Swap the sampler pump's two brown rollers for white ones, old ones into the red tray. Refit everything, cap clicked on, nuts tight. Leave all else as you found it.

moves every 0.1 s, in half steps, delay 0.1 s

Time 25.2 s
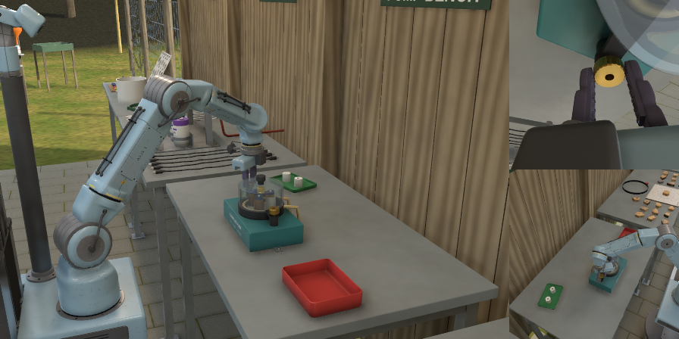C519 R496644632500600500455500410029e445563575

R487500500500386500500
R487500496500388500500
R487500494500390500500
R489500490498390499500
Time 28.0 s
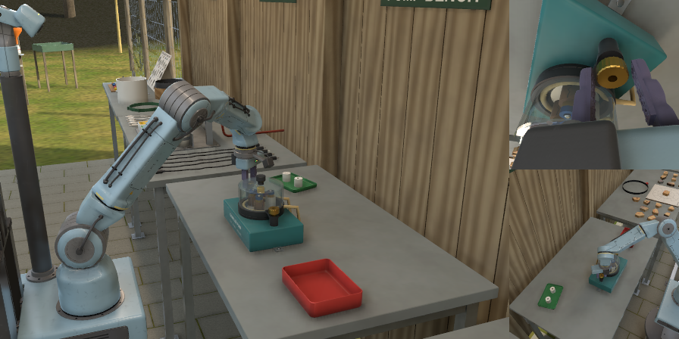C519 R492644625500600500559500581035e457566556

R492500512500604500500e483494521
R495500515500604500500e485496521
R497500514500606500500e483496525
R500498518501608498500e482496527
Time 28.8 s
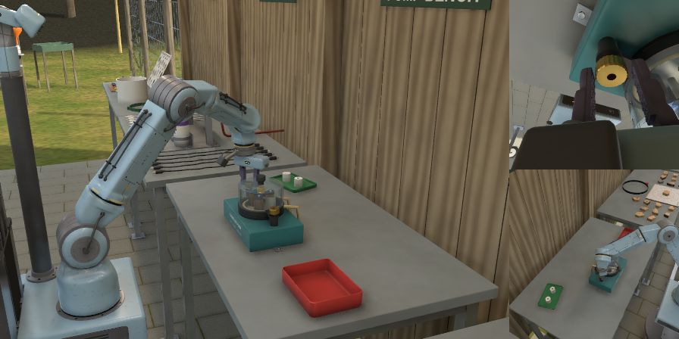C519 R491644631500600500578500438035e449563566

R513500509500612500500e490504524
R517500506500614500500
R517500502500612500500
R516498499500610500500
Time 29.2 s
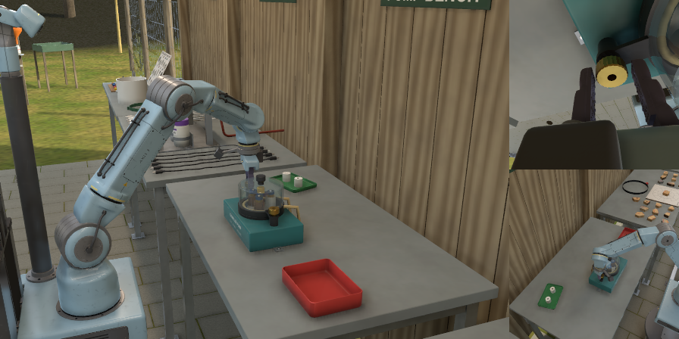C519 R494644633500600500505500400035e447564572

R515498496500612500500
R515500492500612500500
R513500488500610500500
R509500487500610500500
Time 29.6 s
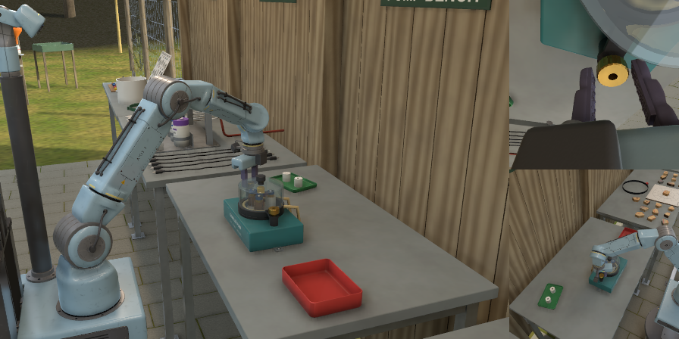C519 R498644632500600500429500430035e444564576

R505500485500612500500
R504500484500612500500
R502500483500614500500e483492507
R496500485500600500500e484492505
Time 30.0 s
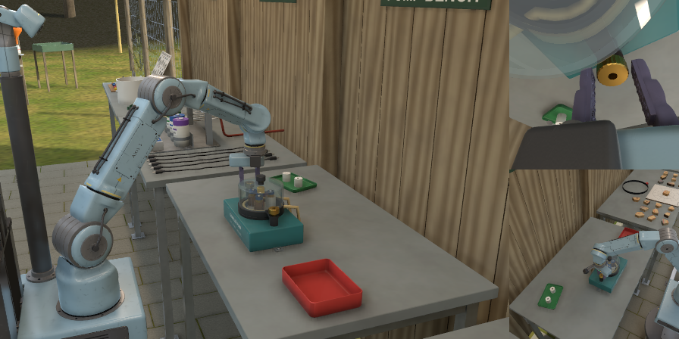C519 R499644628500600500400500507035e440563579

R494500490500576500500
R493500496501548498486
R496500498500522500500
R498500499500506500500
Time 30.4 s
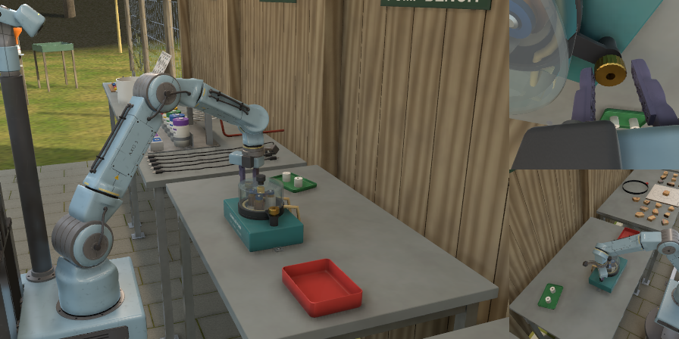C519 R498644627500600500416500554033e437562581

hold
hold
hold
hold
R502500501500500500490
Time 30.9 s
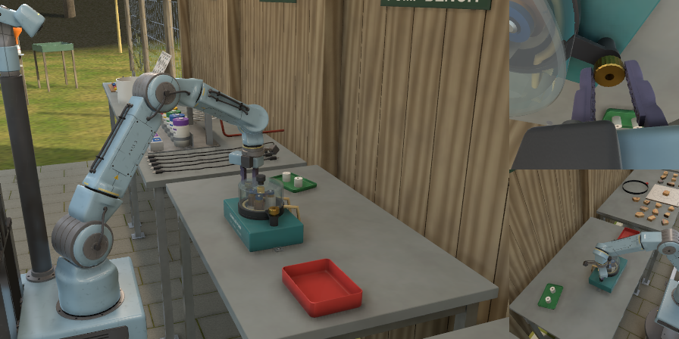C519 R497644627500600500416500554029e436562581

hold
hold
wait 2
R503500504500468500500
R505500507500436500500
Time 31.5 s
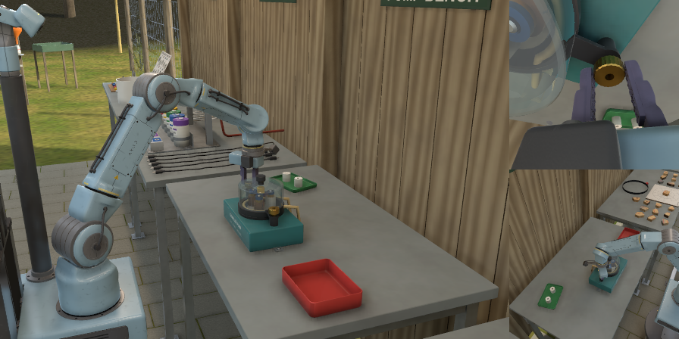C519 R497644627500600500416500554029e436562581

R504500511500412500500
R503500513500394500500
R500500513500388500500
R496500513500390500500
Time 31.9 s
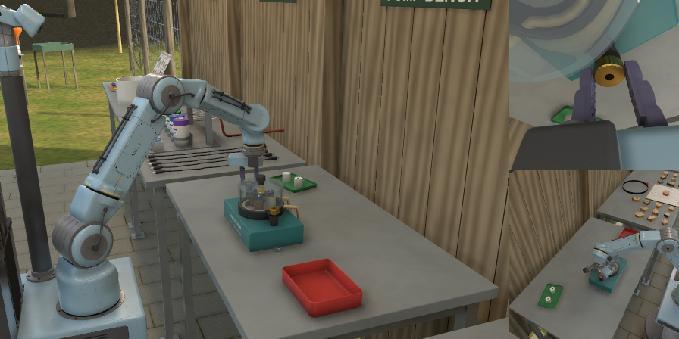C519 R498644629500600500400500495029e440562579

R494500513500386500500
R490500511500386500500e519504480
R489500508500388500500e517502479
R487500504500388500500e514500480
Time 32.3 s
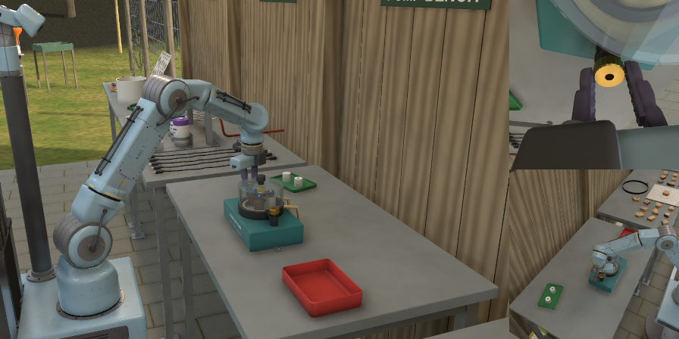C519 R497644632500600500438500422029e444563575

R486500502500386500500
R487500500500390500500
R487500496500390500500
R487500494500388500500
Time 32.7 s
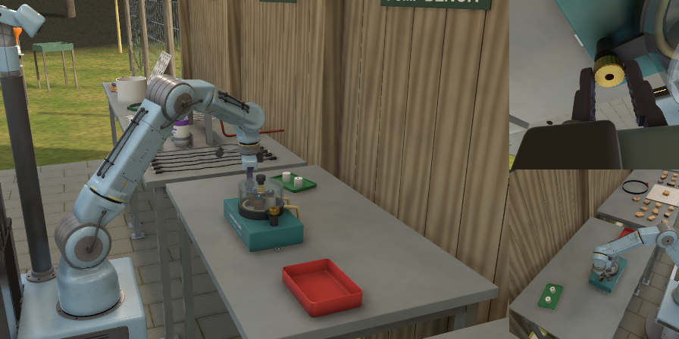C519 R494643632500600500517500401029e447563571

R489500490500388500500
R490498488498390499500
R493498487498394499500e516502472
R496498487500394500500
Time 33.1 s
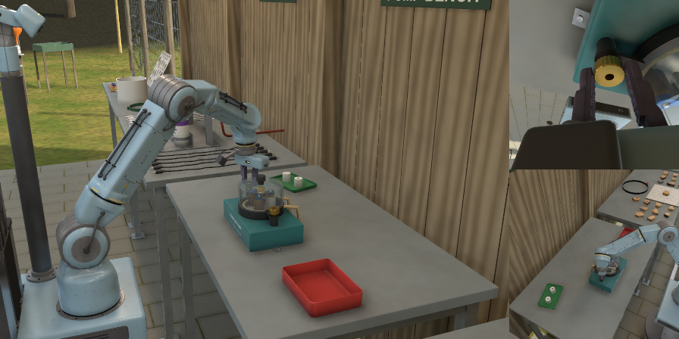C519 R491643631500600500585500447029e449563567

R498498486499394502500
R501498485498392499500
R504498487500394500500
R506498487499396502500
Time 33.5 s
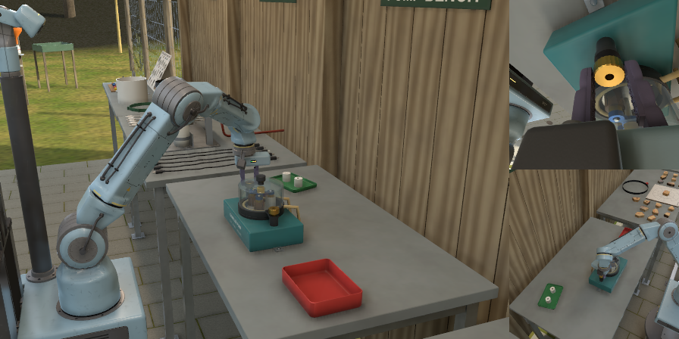C519 R491643628500600500597500525029e453564561

R507500490500398500500
R511500492500398500500
R512500495500398500500e528518480
R511500496499406502500
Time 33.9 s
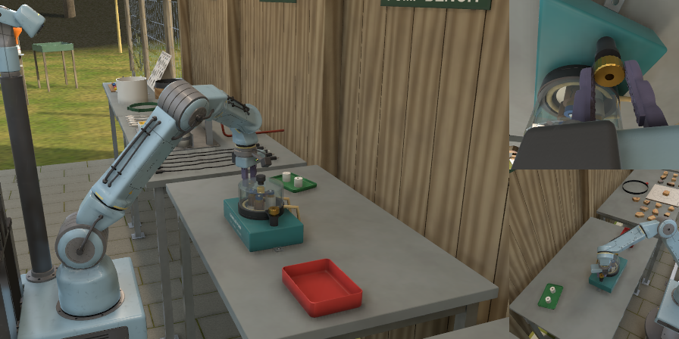C519 R493643626500600500551500586029e457566556

R508498497500426500500
R507500499500452500500
R503500499500476500500
hold
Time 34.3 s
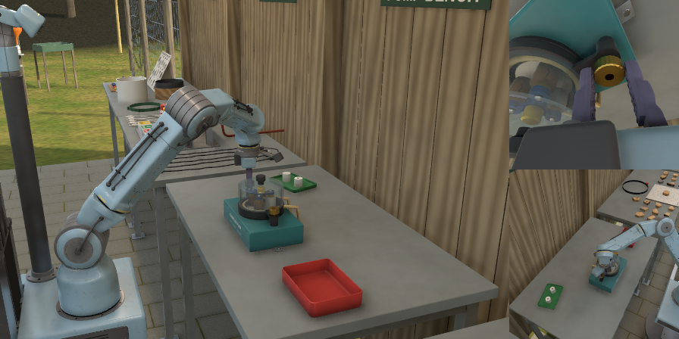C519 R495643625500600500498500600029e461569554

hold
R500482500
R501468503500504500500
R500468509500518500500
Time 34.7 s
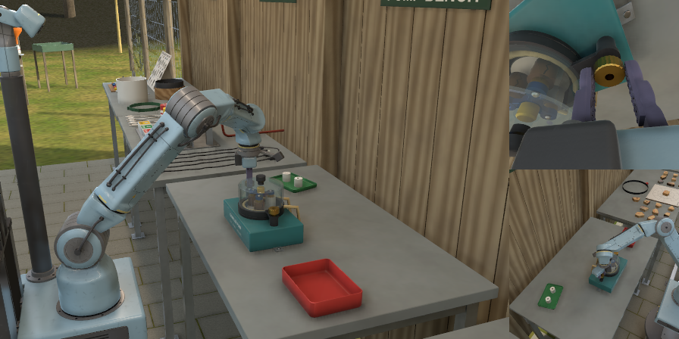C519 R495642625500600500495500600029e461568553

R502480514500536500500
R504490522500558500500
R505500530500576500500
R505508534500582500500
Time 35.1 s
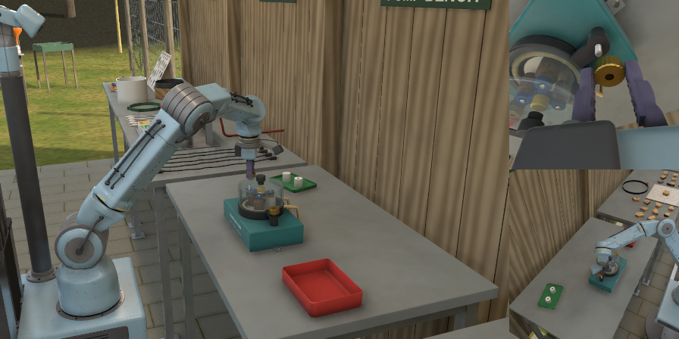C519 R495637628500600500521500598029e459567557

R506512532501584498500e501512534
R506516532501584498500e504514533
R506520532501586498500
R505522534500586500500
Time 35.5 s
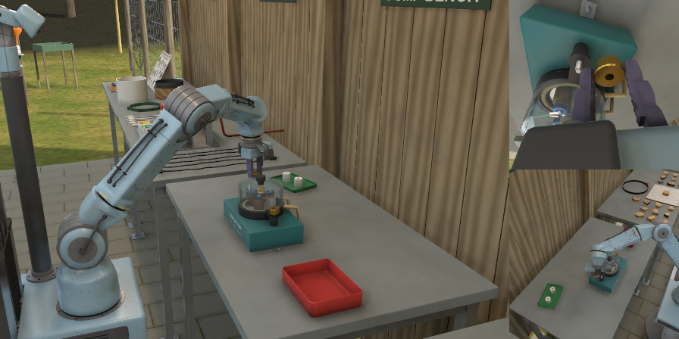C519 R497639635500600500574500567029e459570565

R504524533500584500500
R505526534500586500500
R505526534501586498500
R506528532501584498500
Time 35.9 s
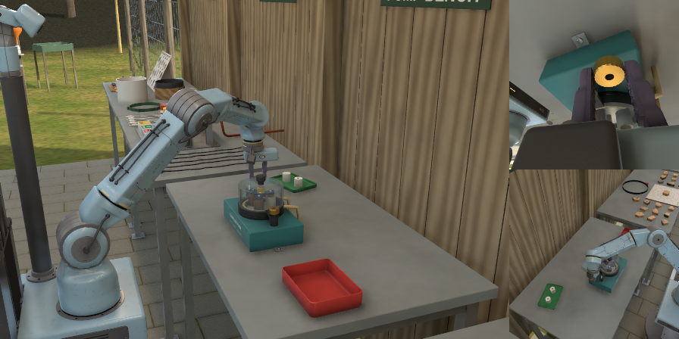C519 R498645642500600500600500508029e458573574

R504530531500584500500
R506534532500584500500e504528538
R505538534500586500500e504530538
R506542532501586498500e501530538
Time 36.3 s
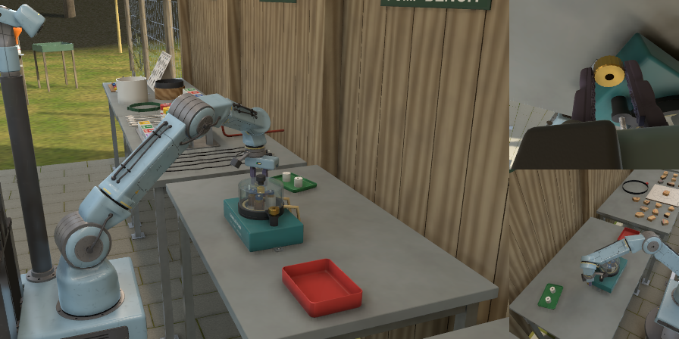C519 R499652649500600500585500447029e458578582

R505544530501578498500
R504548522500562500500
R503546517500542500500
R503536508500522500500
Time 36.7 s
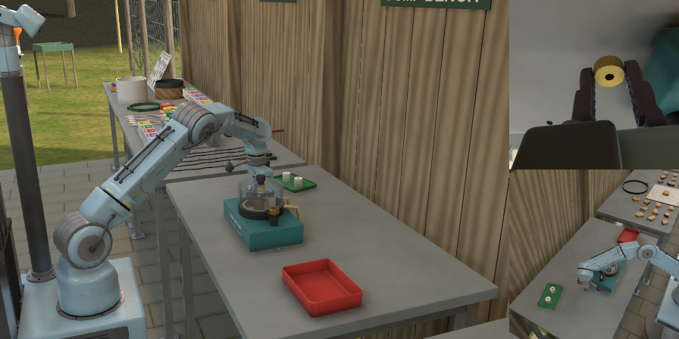C519 R500662656500600500543500410029e458585590

R499522502
hold
R500502500
hold
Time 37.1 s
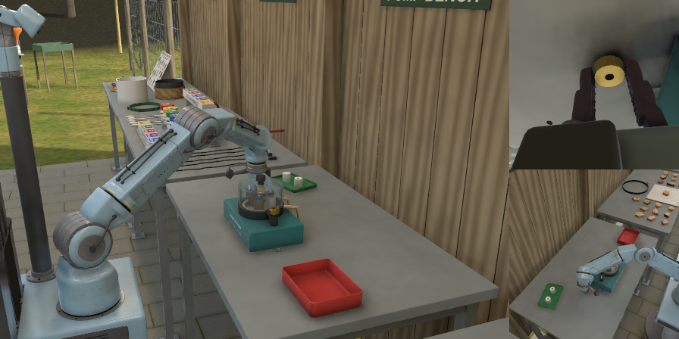C519 R500667657500600500534500406029e459588592

hold
R500500500500500500510
R500500500500500500507
hold
hold
